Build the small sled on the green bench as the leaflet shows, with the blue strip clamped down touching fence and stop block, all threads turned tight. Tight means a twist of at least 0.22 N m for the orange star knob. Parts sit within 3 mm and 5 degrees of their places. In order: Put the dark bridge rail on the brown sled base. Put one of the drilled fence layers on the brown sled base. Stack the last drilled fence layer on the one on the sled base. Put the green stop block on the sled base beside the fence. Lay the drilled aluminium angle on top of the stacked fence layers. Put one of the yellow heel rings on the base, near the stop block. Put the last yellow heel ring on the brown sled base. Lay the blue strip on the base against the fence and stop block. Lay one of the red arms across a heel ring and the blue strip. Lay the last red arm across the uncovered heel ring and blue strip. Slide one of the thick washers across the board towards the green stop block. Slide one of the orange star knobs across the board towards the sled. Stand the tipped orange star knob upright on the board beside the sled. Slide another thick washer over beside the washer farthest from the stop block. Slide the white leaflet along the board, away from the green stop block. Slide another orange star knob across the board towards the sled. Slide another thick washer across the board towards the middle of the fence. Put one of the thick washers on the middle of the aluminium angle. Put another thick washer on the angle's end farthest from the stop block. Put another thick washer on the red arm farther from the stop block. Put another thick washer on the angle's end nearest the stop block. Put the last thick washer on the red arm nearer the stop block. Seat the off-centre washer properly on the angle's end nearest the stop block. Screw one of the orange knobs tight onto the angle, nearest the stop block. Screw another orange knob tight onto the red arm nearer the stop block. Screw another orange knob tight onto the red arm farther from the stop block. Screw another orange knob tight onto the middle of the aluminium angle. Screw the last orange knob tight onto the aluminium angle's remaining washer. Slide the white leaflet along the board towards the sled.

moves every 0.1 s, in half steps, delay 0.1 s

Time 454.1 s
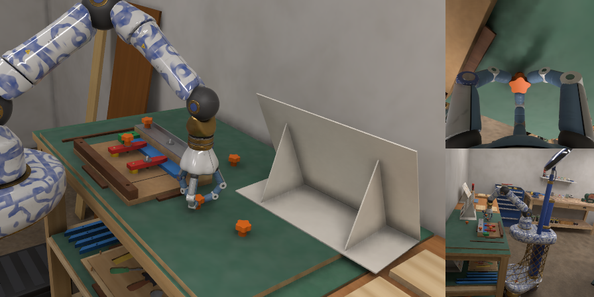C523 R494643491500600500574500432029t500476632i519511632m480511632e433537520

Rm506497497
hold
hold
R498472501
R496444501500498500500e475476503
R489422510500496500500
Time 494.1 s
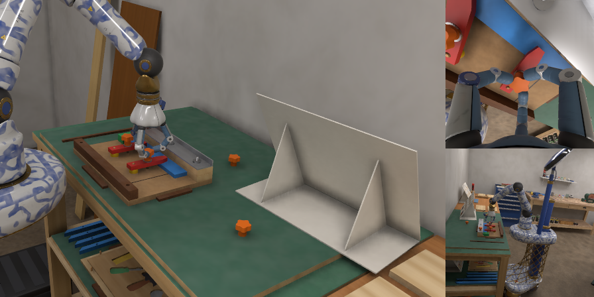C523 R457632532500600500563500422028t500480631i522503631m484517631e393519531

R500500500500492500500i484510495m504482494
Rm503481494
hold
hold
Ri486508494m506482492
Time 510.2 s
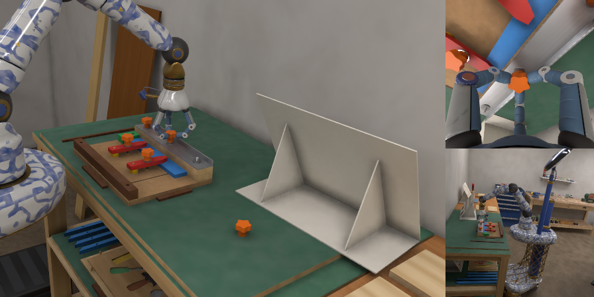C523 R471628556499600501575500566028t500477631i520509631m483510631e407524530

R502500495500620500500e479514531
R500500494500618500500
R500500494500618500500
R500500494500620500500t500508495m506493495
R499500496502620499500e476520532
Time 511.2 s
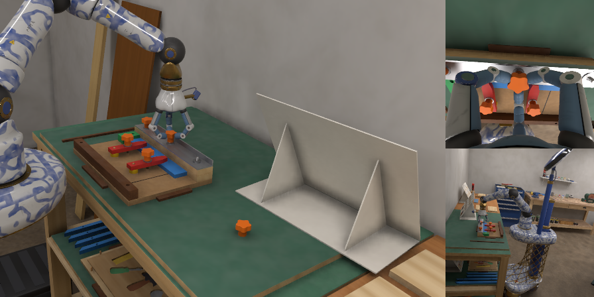C523 R470628555501600501508501400028t500476632i518510632m481509631e396533545

R498498501500618500500
R498498501500610500500
R500498500500570500500i492494494m509495495
hold
R499498498500504500500
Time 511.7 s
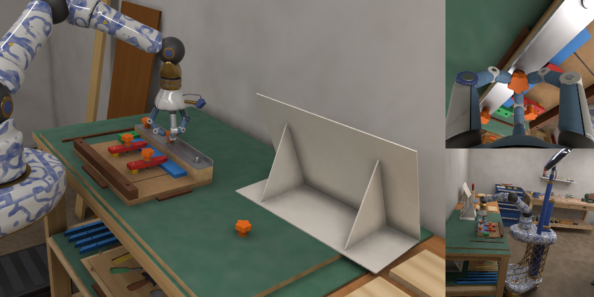C523 R470628556501600500430500429028t500477631i518510632m481509631e392541553

Re497506503
hold
hold
R499498498500494500500t500507497i494495496m506496497
R499498498500490500500t500502499i498498499m502499499
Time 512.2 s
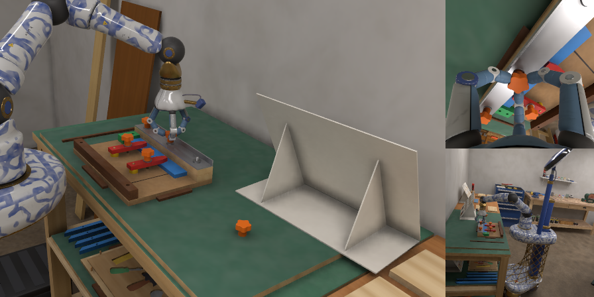C523 R470628556501600500430500429028t500477631i518510632m481509631e392542553

R501498497500488500500t500499500i501500500m500501500
R502496499500486500500t500499500m499501500
R502496499500484500500t500498500i502501500m499501500
R502496499500480500500t500498499i502501499m499501499
R503496501501462502500t500495500i506503500m496503500
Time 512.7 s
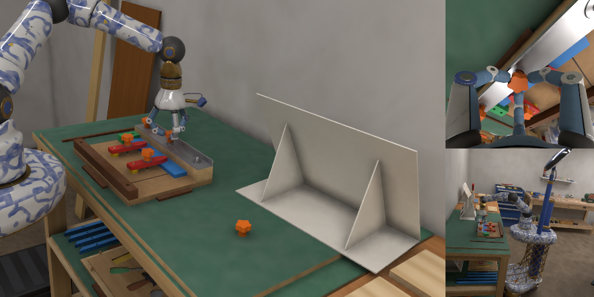C523 R470628556501600500440500420032t500474632i520511632m478510632e392540552

R503498501501440502500t500496500m495505500
R502498499500416500500m496504501e510478481
R500496500500396500500
R500498500500388500500m500501500
R500500500500386500500e514474474
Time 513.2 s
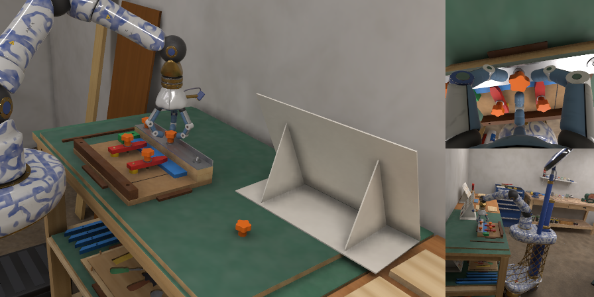C523 R470627556500600500507500400043t500470632i525514632m474514632e395535548

R500500500498388501500t500501501
R500498500497388499500
R502498499500388500500
R500500500500386500500
R500500500500386500500e516482473
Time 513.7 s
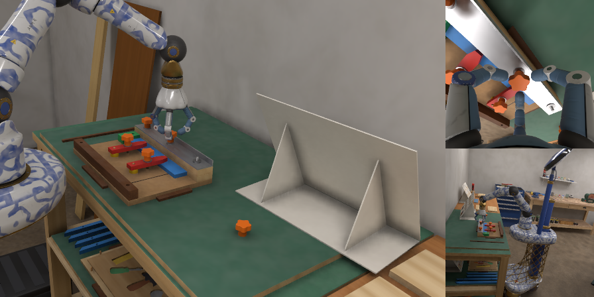C523 R470627556500600500590500457043t500471633i525514632m475515632e399528540

R500498500500386500500
R500498500500388500500
R500500500498388501500
R500500500498388501500
R500500500500388500500e514490476
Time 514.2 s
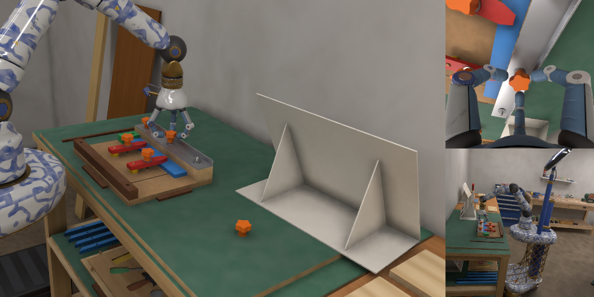C523 R470627556500600500582500557043t500471633i525514632m475515632e404524532

R500498500500386500500
R500498500499386498500
R500498500499388498500
R500500500498388501500
R501500502498388501500
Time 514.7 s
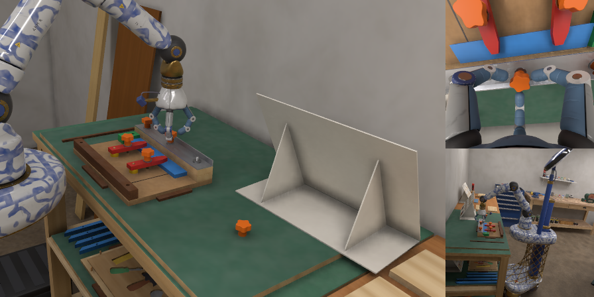C523 R470627556500600501491500600043t500471633i525514632m475515632e408521525

R500500500500386500500e513496483
R499500498500386500500
R498500501497388499500
R500500500499388498500
R500498500500388500500
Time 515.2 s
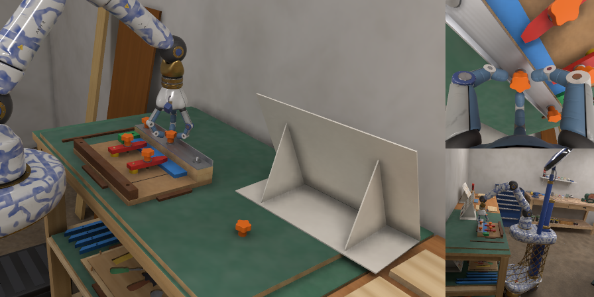C523 R470627556500600500409500541043t500471633i525514632m475515632e412520519

R500498500500386500500
R500500500500396500500
R499500498499434498500
hold
R500500500500496500500
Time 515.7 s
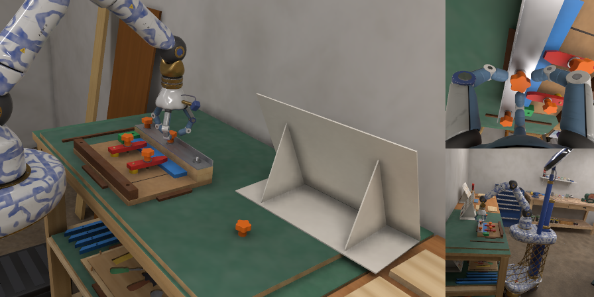C523 R470627556500600500408501461043t500471633i525514632m475515632e416519513

hold
hold
R500498500500506500500t500503500i498499500m502499500
R500498500500510500500t500509500i493496500m507496500
R500500500500510500500t500501500i499500500m501499500
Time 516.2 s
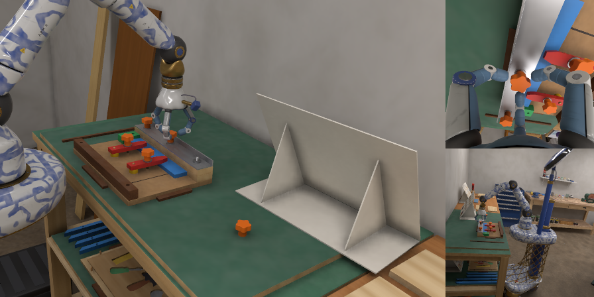C523 R470627556500600500407500463041t500472633i525514632m475514632e417519513

R500500500500508500500t500503498i495498498m505497498
R500500500500512500500t500498499i497499500m502498500
R500500500500518500500t500499500i496498501m504498501
R500500500500536500500t500498501i500500501m499501501e490500512
R500500500500560500500t500503499i497498498m503498498
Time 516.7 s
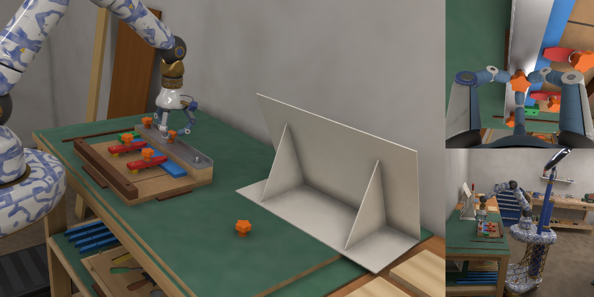C523 R470627556500600500403500477032t500474632i520511633m480512633e416519514

R500500500500584500500t500507497i492496494m508495494
R500500500500604500500t500510495i488494492m512493492
R500500500502612499500
R501498502502614499500t500506497
R501498502501614502500m510494494e482506528
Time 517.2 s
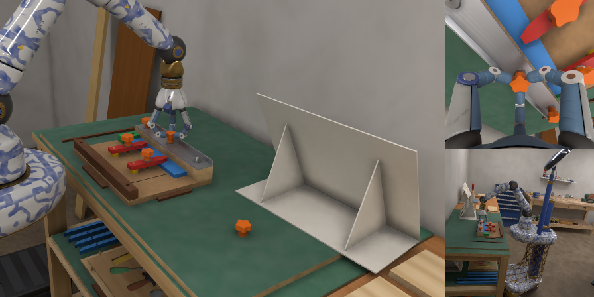C523 R470627556500600500420500559028t500478631i520509631m481511631e413520519

R501498502501614502500
R501498502500614500500i487496493
R503498501502614499500
R503498501502614499500
R502498499500614500500e481510530
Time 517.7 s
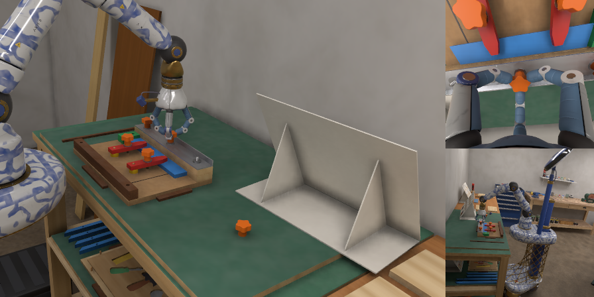C523 R470627556500600500513500599028t500478631i521509632m482511631e408521525

R502498499500614500500
R502498499500614500500
R502498499500614500500
R504498499500614500500
R504498499499614498500e481516530
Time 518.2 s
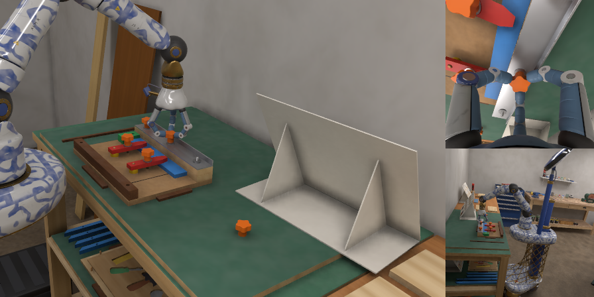C523 R470627556499600500593501538028t500478631i521509632m482511631e404524532

R503498497499616498500
R501498497501614497500
R501498497502614499500e481522530
R501498497500614500500
R501498497500614500500
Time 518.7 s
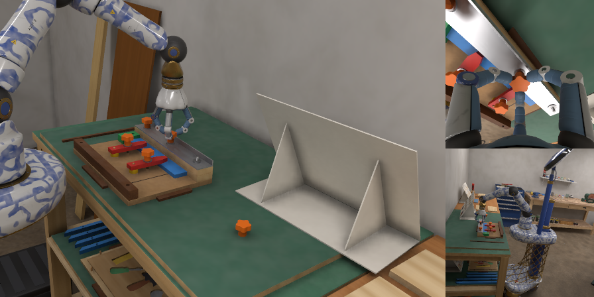C523 R470627556499600501578501438028t500478631i520509632m481511631e399529540

R501498496500614500500
R501498496500614500500
R501498496500616500500i487497493e482532532
R501498496500614500500
R499498498498614501500
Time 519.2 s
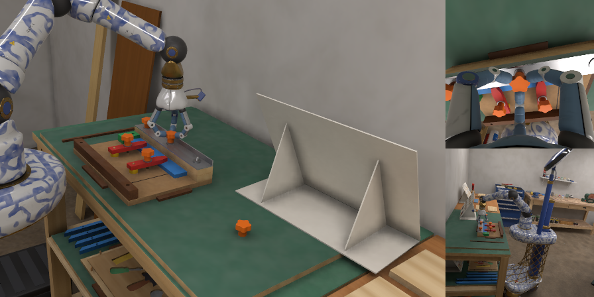C523 R470627556500600501484501401028t500478631i520509632m481511632e395536548

R499498498500606500500
R499498498500568500500
hold
hold
Rt500503498i491499495m507497496
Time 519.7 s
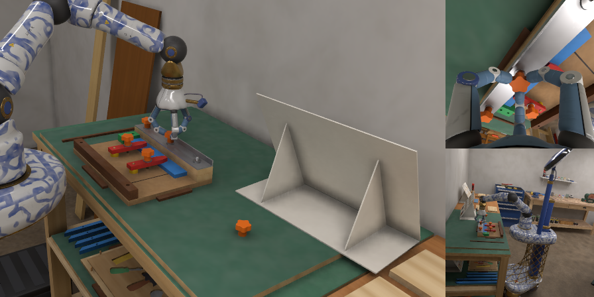C523 R470627556500600501430500429028t500478631i520509632m481511632e393541552

Ri493499496m505498497
R499498498500496500500t500501500i498500499m502499499
R499498498500490500500t500499500i501500500m501500500
R499498498500488500500i501501500m499500500
R500500500500488500500t500498500i502501500m499501500
R500500500500486500500t500498500i502501500m498502500
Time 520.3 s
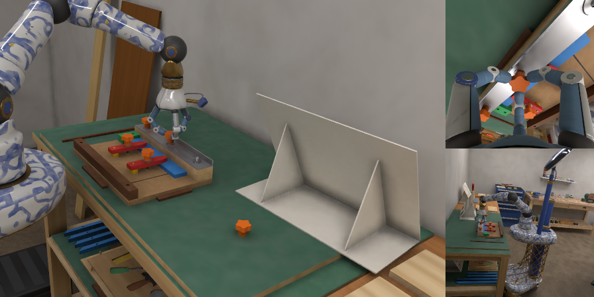C523 R470627556500600501435500424031t500476632i520510632m479511632e393540552

R498500501500480500500t500494501i505503500m496503500
R500498500500460500500t500495500i504503500m496503500e501494497
R500498500498440501500t500497500i503503500
R500500500498416501500t500499500
R500500500500396500500i501502500
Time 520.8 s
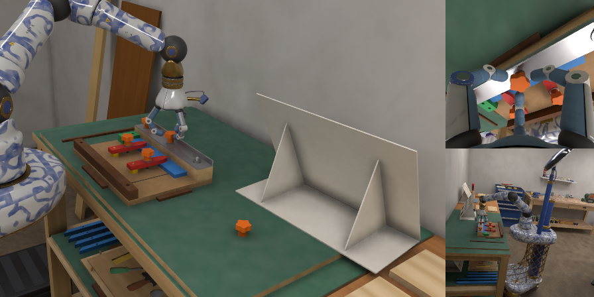C523 R470627556499600500467500406042t500471632i525513632m475514632e394539551

R500498500500388500500
R500500500500386500500e511474472
R500500500500386500500
R500498500500388500500
R500498500500388500500
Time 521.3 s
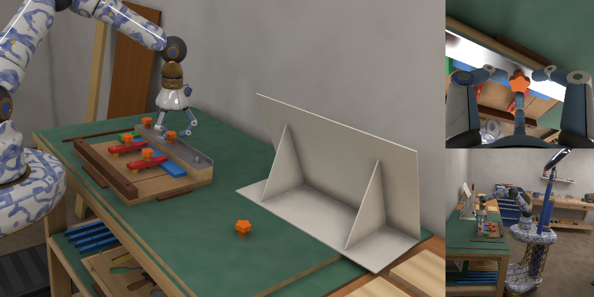C523 R470627556500600500565500424043t500470632i526515632m474514632e398531543

R500500500500388500500e514480474
R500500500498388501500
R500498500498386501500
R502498499500386500500
R500500500500388500500
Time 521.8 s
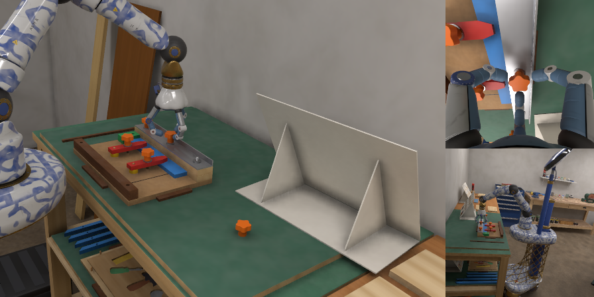C523 R470627556500600500600500508043t500470632i526515632m474514632e402526536

R500500500500388500500e514488476
R500500500500388500500
R500498500498388501500
R500498500498386501500
R500500500500388500500
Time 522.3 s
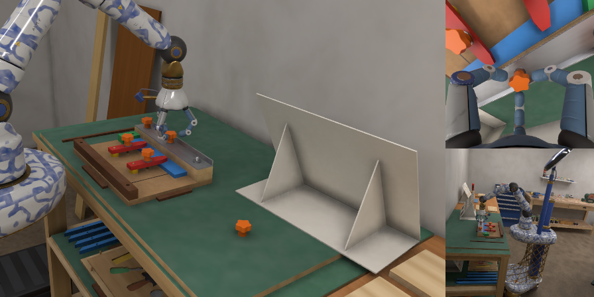C523 R470627556500600500533500594043t500470632i526515632m474514632e407522528

R500500500500388500500e513494478
R500500500498386501500
R500498500498386501500
R500498500500388500500
R500500500500388500500
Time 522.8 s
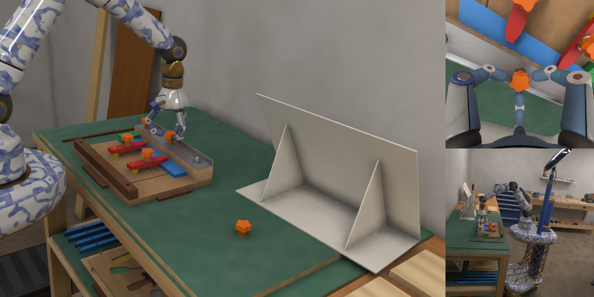C523 R470627556500600500434500575043t500470632i526515632m474514632e411521522

R500500500500386500500
R500500500500388500500e511496483
R499500498500388500500
R498500501500394500500
R500498500500434500500
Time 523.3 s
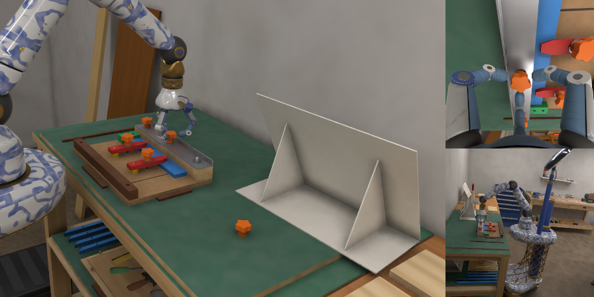C523 R470627556500600500402500481043t500470632i526515632m474514632e415520516

R500498500500476500500
hold
hold
R500500500500504500500t500504500i498499500m502499500
R500500500500508500500t500509500i493496500m507496500
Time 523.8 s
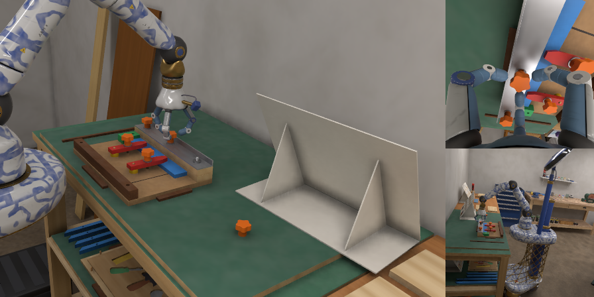C523 R470627556500600500407500462043t500470632i526515632m474514632e416520514

R500500500500510500500t500502500i497498500m503499500
R499500498500510500500t500502499i496498498m504498498
R500500500500512500500t500504498i493496496m507496496
R500500500500518500500t500509496i489493493m511493493
R500498500500536500500m511494494
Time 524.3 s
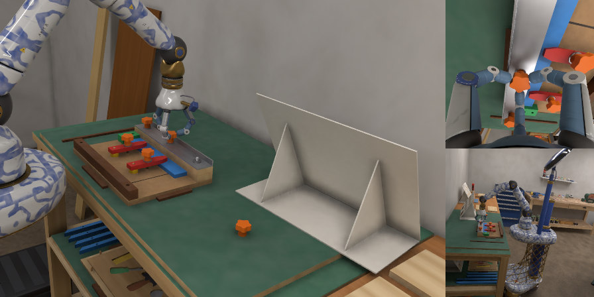C523 R470627556500600500404500472030t500478631i521512631m480512631e416520515

R502498499500560500500t500507497i489494494m511493494
R502498499500586500500
R502498499500604500500
R500498500502612499500e480502527
R500498500502614499500
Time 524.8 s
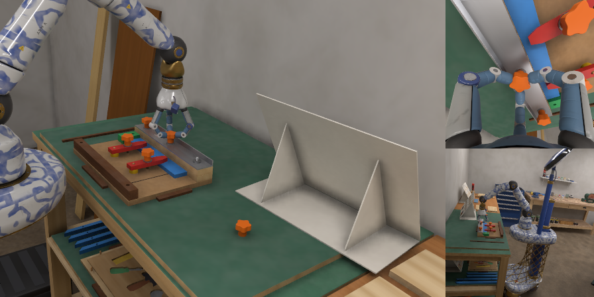C523 R470627556500600500405500532029t500479631i520511631m481512631e414520518

R500500500500614500500
R500500500501614502500
R500500500502614499500
R500500500502612499500
R500500500500612500500e482510528
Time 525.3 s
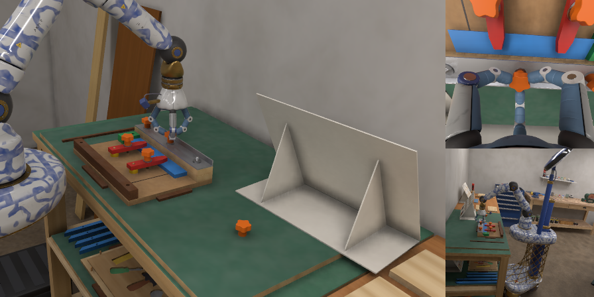C523 R470627556500600500492500600029t500479631i520511631m481511632e409521524

R500500500500614500500
R500500500502614499500
R500500500502614499500
R500500500502614499500e479514531
R500500500502614499500
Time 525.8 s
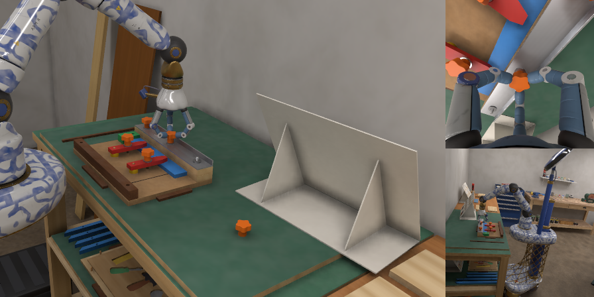C523 R470627556500600500583500556029t500478631i520511631m481511632e405523531

R500500500500612500500
R500500500500614500500
R500500500499614498500
R500500500499614498500e480522533
R501500502502614499500
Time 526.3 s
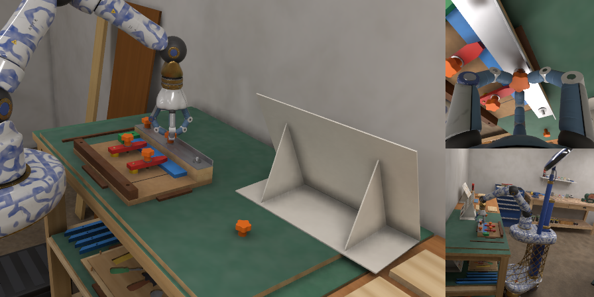C523 R470627556500600500589500455029t500478631i520511631m481511632e400528539

R502500499502614499500
R502498499500614500500e482530532
R502498499499614498500
R502500499499614498500
R502500499500614500500
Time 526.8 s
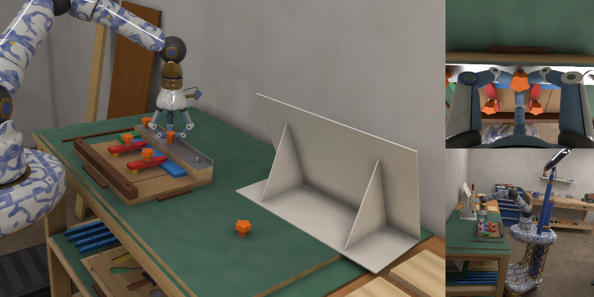C523 R470628556500600500505500400028t500478632i520511632m480511632e395535547

R502500499500614500500
R502498499500606500500e489532528
R502498499500566500500
R502498499500524500500
hold
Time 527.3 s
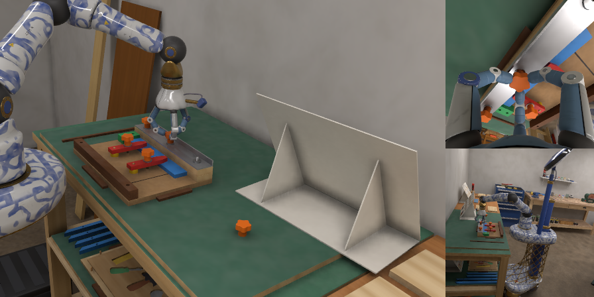C523 R470628556500600500430500429028t500479632i520511632m481511632e393542553

Rt500507496i489495494
Rt500505497i491496495m508495495
R501498497500494500500t500502499i497499499m503498499
R501500497500490500500t500499500i501500500m499500500
R501500497498488501500t500498500i501500500m499501500
R501500497498486501500t500498500i502500500m499501500
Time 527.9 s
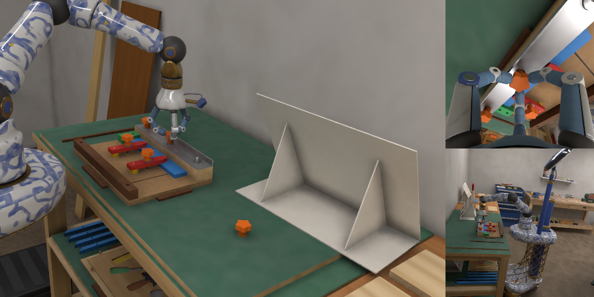C523 R470628556500600501432500427030t500478632i520512632m480511632e393541553

R502500499500484500500t500498500i502501500m499502500
R500500500500480500500t500495500i505502500m496503500
R500500500500462500500t500495501i504503500m496503500
R499500498500440500500t500496501i503502500
R499500498500414500500e508480482
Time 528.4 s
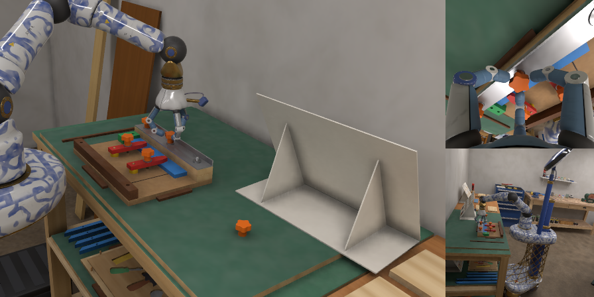C523 R470628556500600500444500417038t500474632i523513632m477514632e393540552

R500500500498396501500t500499500
R500498500498388501500t500499500
R500498500500388500500
R500498500500386500500e516474473
R500500500500386500500
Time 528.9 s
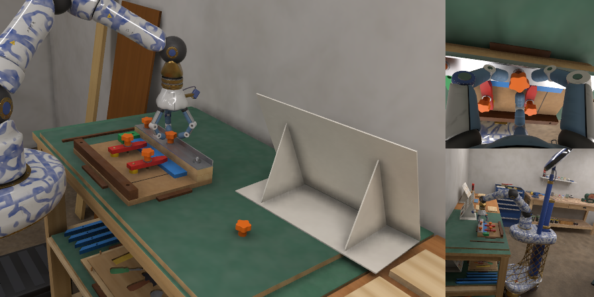C523 R470628556500600500537500407043t500471633i525515632m474515633e397533545

R500500500498388501500
R500498500498388501500
R500498500500386500500e518482472
R500500500501386502500
R500500500498388501500
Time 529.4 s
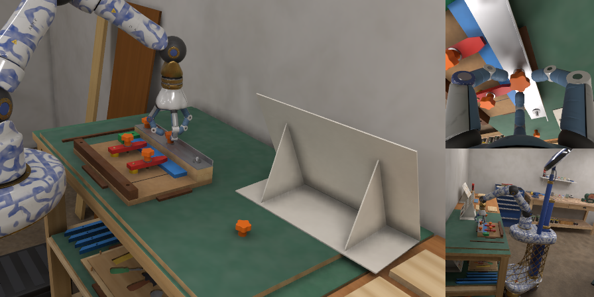C523 R470628556500600500599500487043t500471633i525515632m474515633e401527537

R500498500498388501500
R500498500500388500500
R502500499500386500500e516490475
R500500500498388501500
R498500501498388501500
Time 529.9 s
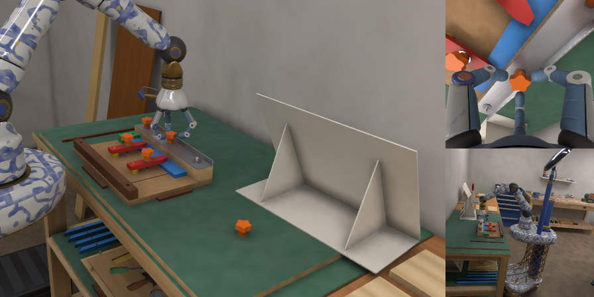C523 R470628556500600500560500580043t500471633i525515632m474515633e406523530

R500498500500386500500
R500498500500386500500
R500500500498388501500e517496481
R500500500498388501500
R500500500498386501500
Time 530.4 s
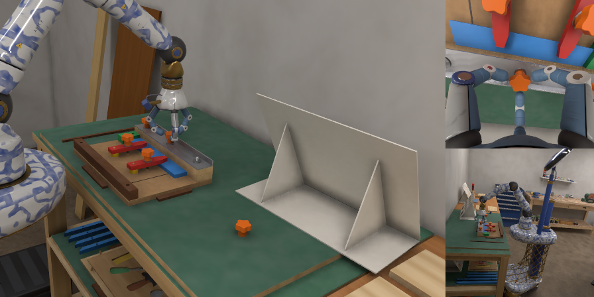C523 R470628556500600500461500592043t500471633i525515632m474515633e410521523

R499500498500388500500
R500500500500388500500
R500500500500388500500e513498483
R500498500498386501500
R500498500498394501500
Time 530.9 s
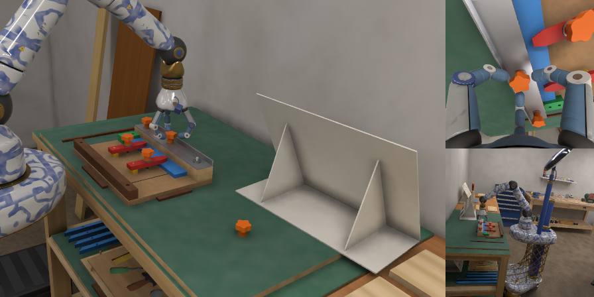C523 R470628556500600500401500512043t500471633i525515632m474515633e415520517

R500500500500434500500
R500500500500476500500
hold
hold
R499500498502506499500t500504500i498499500m502498500
